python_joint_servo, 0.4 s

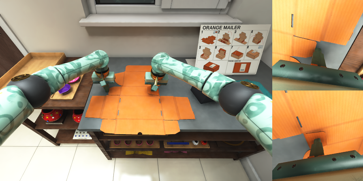R joints 82 10 -81 54 93 -88 69, 645 -76 788, 17 6 -98, -3 100 5, 0. L joints 84 16 -85 45 106 -94 59, 642 189 772, 0 1 -100, -3 100 1, 0. Torso joints 258. Base. Head 2 48. Camera 179 3 1290, 67 2 -74, 3 -100 0
right.servo_j([1.428, 0.174, -1.419, 0.949, 1.615, -1.531, 1.210])
right.gripper.move(0.000)
left.servo_j([1.459, 0.278, -1.481, 0.780, 1.843, -1.638, 1.033])
left.gripper.move(0.000)
torso.move(0.258)
base.move(0.000, 0.000, 0.000)
head.move(0.035, 0.839)

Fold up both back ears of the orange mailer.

right.servo_j([1.410, 0.155, -1.420, 0.912, 1.592, -1.500, 1.183])
left.servo_j([1.461, 0.260, -1.479, 0.765, 1.846, -1.641, 1.037])
